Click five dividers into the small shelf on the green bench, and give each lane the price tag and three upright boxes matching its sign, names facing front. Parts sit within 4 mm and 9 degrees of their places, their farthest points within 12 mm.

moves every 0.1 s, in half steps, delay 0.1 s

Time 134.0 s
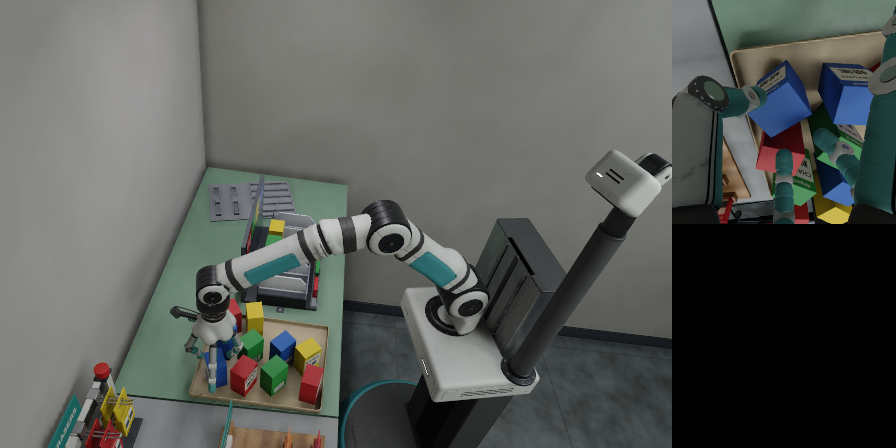C540 R457768433500600500591500542058t500463647i610464632m522530647r478530647l387463629e551667451

hold
hold
R502498506
hold
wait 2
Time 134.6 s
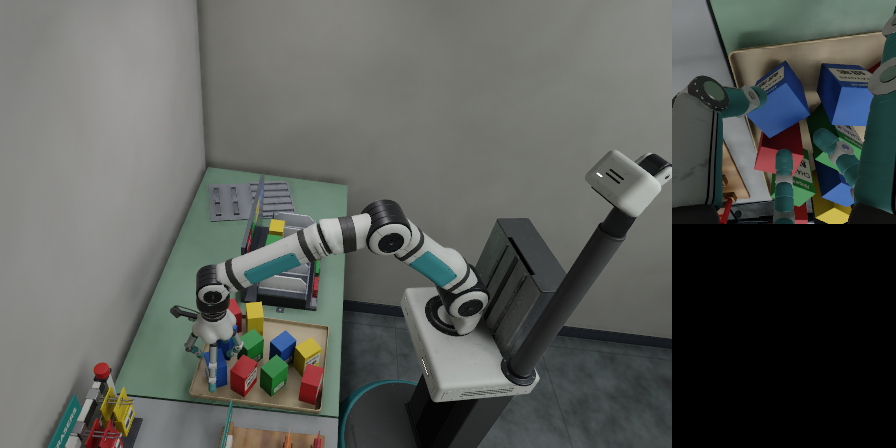C540 R457768433500600500591500542058t500463647i610464632m522530647r478530647l387463629e551667452

R500514500
R499528498499500498500
R500536500
R501530502500502500500t500502500i503499497m498498500r501498500
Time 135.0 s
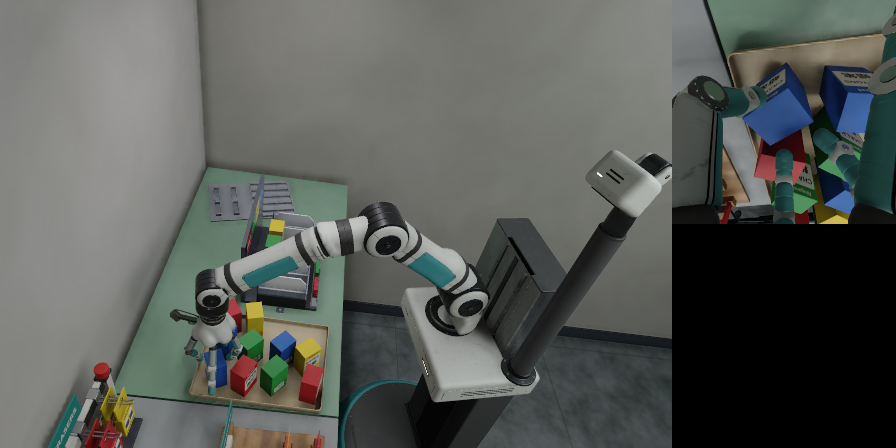C540 R457772433501600500591500542058t500463647i610464632m522530647r478530647l387463629e549668451

R502520501t500505500m496496500r503496500
R502508501m496496500r503496500
Rt500505500m497495500r503496500
Rt500501500m497495500r503496500
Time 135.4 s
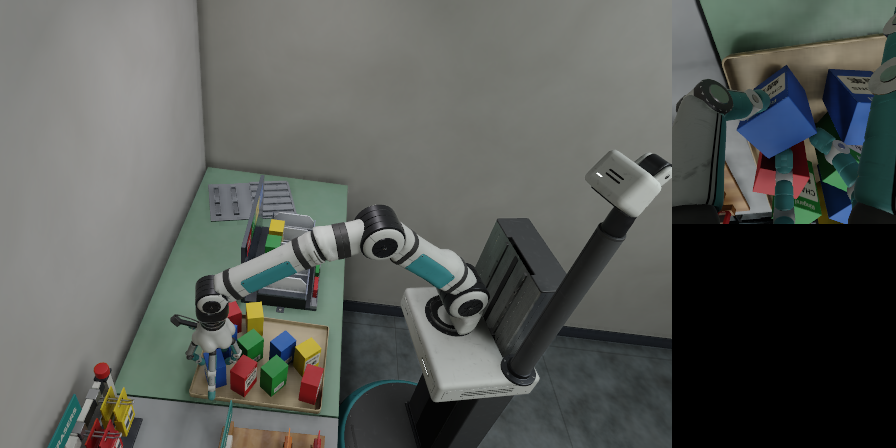C540 R457776433500600500591500541050t500467647i610464632m519527647r481527647l387463629e548670451

Rt500502499i502499498m499498499r501498499
Rt500503498i500500499m498498498l502501502
Ri499500501l503501503
Rm499498499l504501503
Ri500501500r501498499l503501503
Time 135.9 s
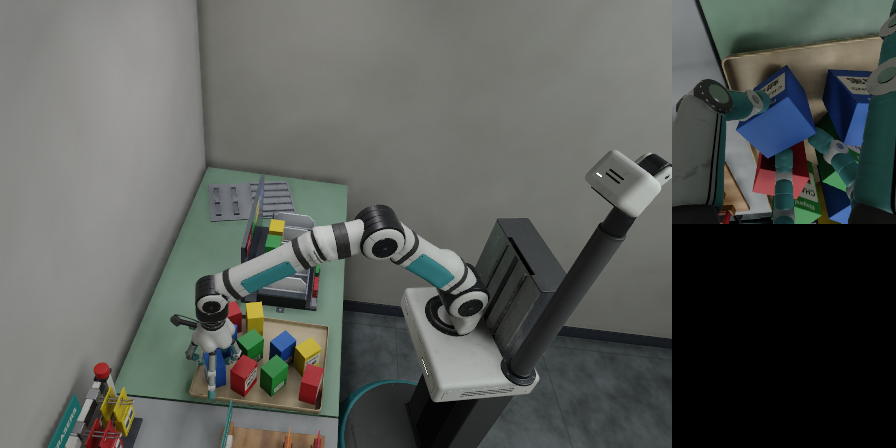C540 R457776433500600500591500541049t500467646i608465633m518526647r481526647l390464632e548670451

hold
R502494501500498500500t500504499i499500500m498497499r502497499l503501503
R503474503500494500500t500507498i496501503m496494498r504495498
R501446504500486500500t500509497i494502505m495493497r504494497l505502504
R500416508501472502500i494502505l505502504
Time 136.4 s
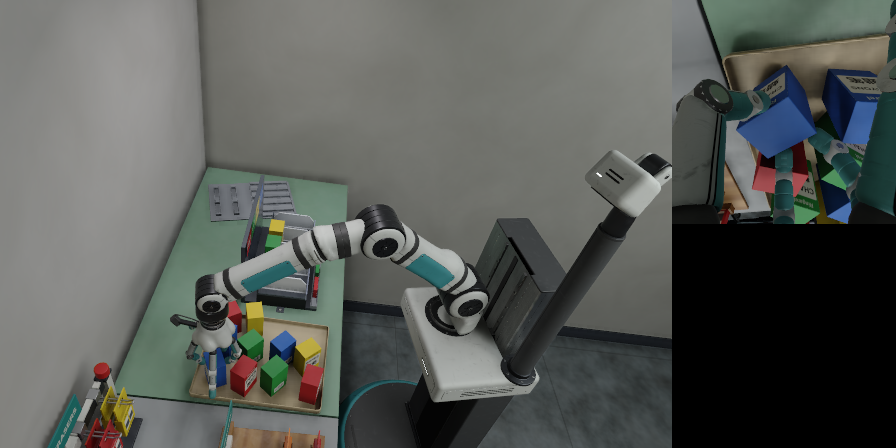C540 R457775433500600500590500543048t500468646i607465634m518526647r481526646l393465635e548669451

R502396514501458502500i494502504r504494498l505502503
R504390528501446502500i494502504l505501503
R506396544501440502500i494502503l505501503
R516412566501434502500i494502504l507502504
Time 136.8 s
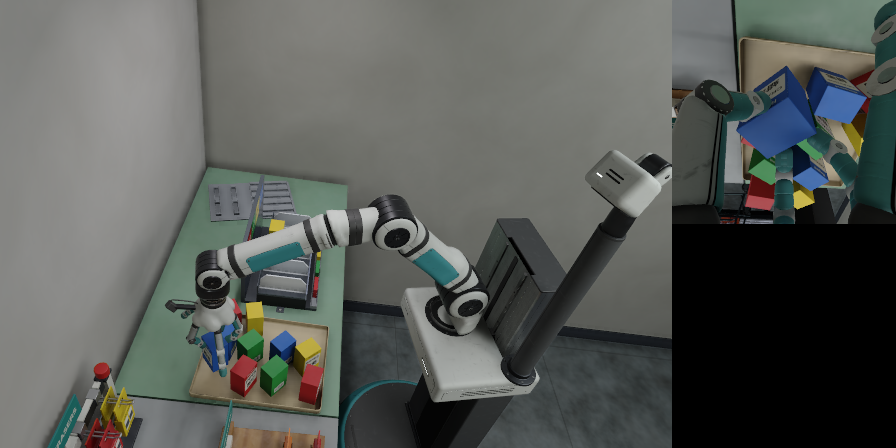C540 R457755435499600500574501567046t500468646i599468640m518525646r482525646l400468639e554663453

R526430584501430504500
R535452596503426503500i495501503l505502503
R539466603503424503500i498500501m497494497l504502502
R542478607505420503500
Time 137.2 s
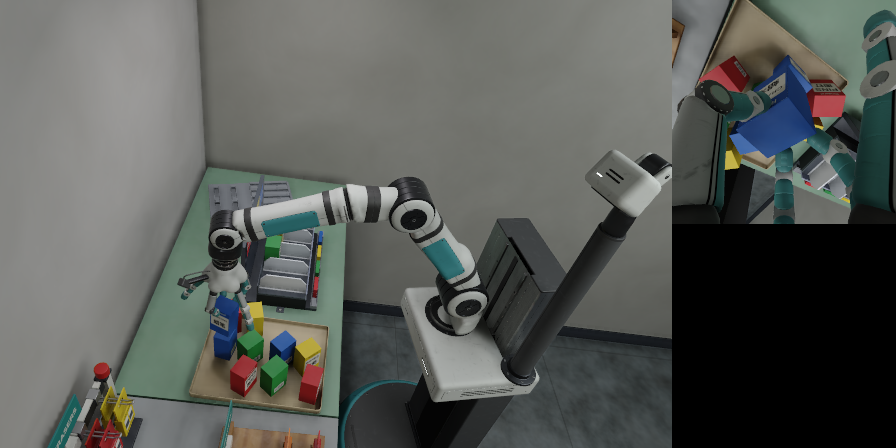C540 R462740452496600500532501595046t500468646i594470644m518525646r482525646l406469643e564654460

R544484606505420503500
R546490606505420503500i499500500m497494498r503494498l503501501
R547492607507420502500
R547492607507420502500
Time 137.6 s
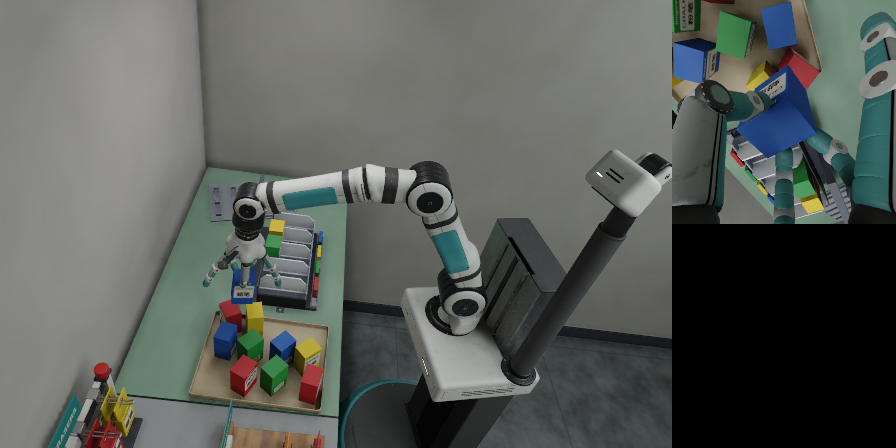C540 R470736474493600500475498597046t500468646i592470644m518525646r482525646l409471645e573648467

R544490606507420502500i498501501
R544490606507424502500
R542490607509426502500
R540490607509430504500
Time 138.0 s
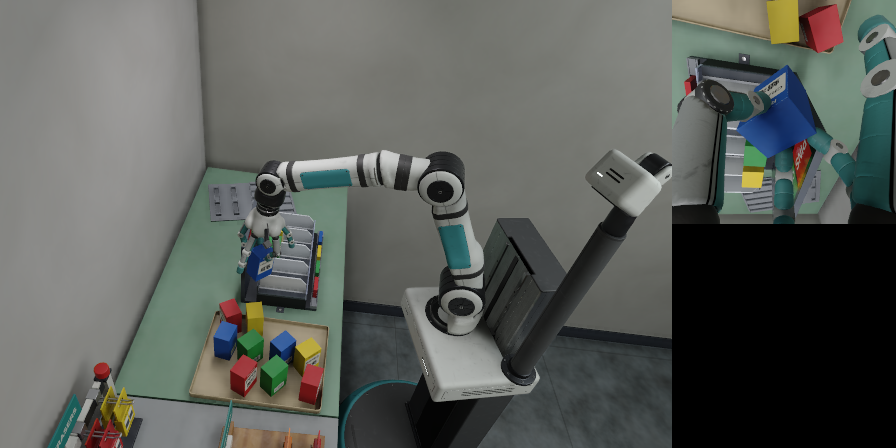C540 R481735499491600500422493562046t500468646i590470645m518525646r482525646l411472645e582645474

R536488608507434504500
R534486609507440502500
R531488610508448500500
R527488611506462500500
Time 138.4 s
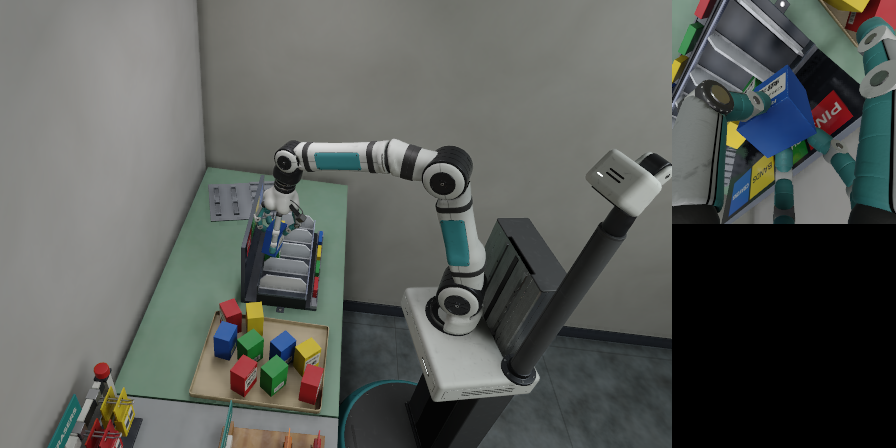C540 R487733520488599500404489525046t500468646i590471645m518525646r482525646l411472645e584644479

R525488611504476501500
R521490613502488501500
R515496612
R506506610
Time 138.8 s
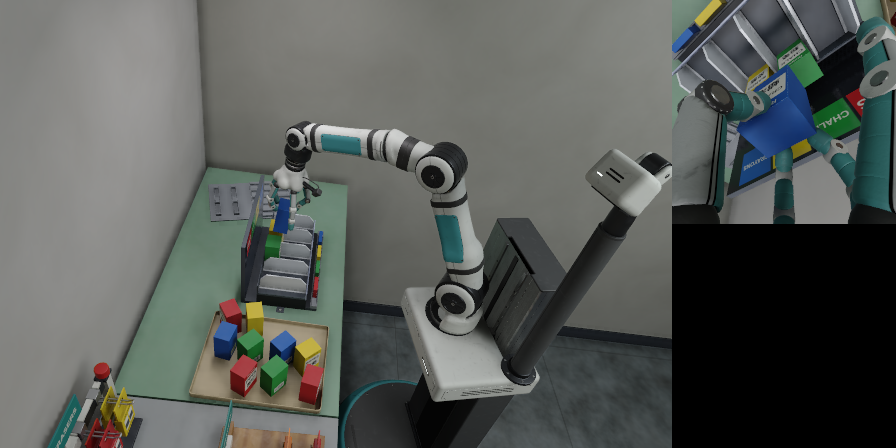C540 R492731543488599500401488505046t500468646i590471645m518525646r482525646l411472645e582647487

R498520606
R493542585
R492560560
R495562533
